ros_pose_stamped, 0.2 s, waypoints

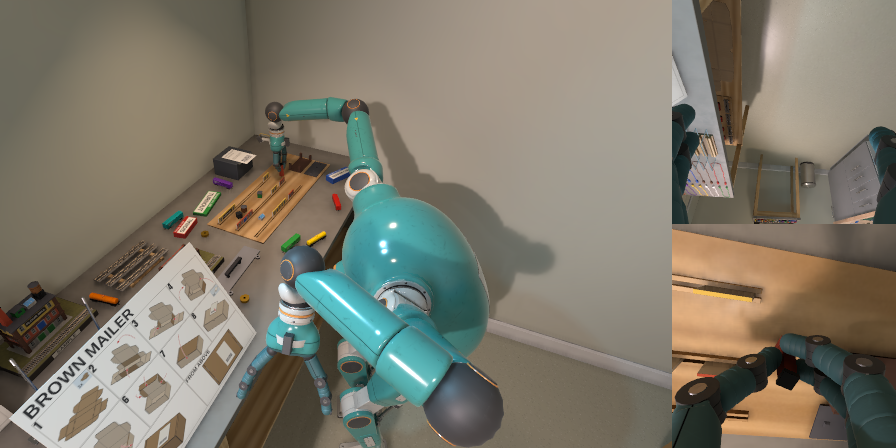R 364 -647 52, -4 -4 -100, -23 -97 5, 2, tips 0 -10 146, 12 5 146, -12 12 147. L 299 381 207, 12 47 -88, -96 27 1, 126, tips 0 75 145, 12 -74 147, -12 -74 147. Base. Camera 273 717 866, -9 -77 -63, -100 6 6
right_pose: {position: {x: 0.3638, y: -0.6470, z: 0.0522}, orientation: {x: 0.993, y: -0.116, z: -0.017, w: 0.024}}
right_gripper: {position: 0.0017}
right_thumb: {thumb_x: 0.0000, thumb_y: -0.0100, thumb_z: 0.1457}
right_index: {index_x: 0.0115, index_y: 0.0053, index_z: 0.1456}
right_middle: {middle_x: -0.0115, middle_y: 0.0122, middle_z: 0.1470}
left_pose: {position: {x: 0.2990, y: 0.3814, z: 0.2074}, orientation: {x: -0.586, y: 0.771, z: 0.154, w: 0.195}}
left_gripper: {position: 0.1261}
left_thumb: {thumb_x: 0.0000, thumb_y: 0.0752, thumb_z: 0.1454}
left_index: {index_x: 0.0115, index_y: -0.0741, index_z: 0.1465}
left_middle: {middle_x: -0.0115, middle_y: -0.0741, middle_z: 0.1465}
base: {forward: 0.0000, left: 0.0000, turn_left: 0.000}

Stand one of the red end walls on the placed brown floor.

right_pose: {position: {x: 0.3642, y: -0.6464, z: 0.0479}, orientation: {x: 0.992, y: -0.121, z: -0.015, w: 0.020}}
right_gripper: {position: 0.0000}
right_thumb: {thumb_x: 0.0000, thumb_y: -0.0069, thumb_z: 0.1445}
right_index: {index_x: 0.0115, index_y: 0.0055, index_z: 0.1455}
right_middle: {middle_x: -0.0115, middle_y: 0.0077, middle_z: 0.1453}
left_pose: {position: {x: 0.2991, y: 0.3815, z: 0.2074}, orientation: {x: -0.586, y: 0.771, z: 0.154, w: 0.195}}
base: {forward: 0.0000, left: -0.0001, turn_left: 0.000}
